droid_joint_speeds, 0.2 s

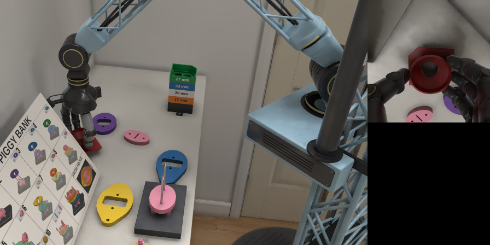R joints -47 45 1 92 -1 44 60, 549 545 64, 0 0 -100, 98 -19 0, 71, tips 0 -45 175, 30 38 178, 0 49 178, -30 37 177. Torso joints 524. Camera -437 1072 866, 59 -58 -56, -66 -75 7

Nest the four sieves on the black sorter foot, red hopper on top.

[0.26, -0.34, 0.19, 0.26, -0.18, 0.08, -0.73, 0.64, 0.000, 0.000, 0.000, 0.000, 0.000, 0.000, 0.000, 0.000, 0.000, 0.000, 0.000, 0.000, 0.000]
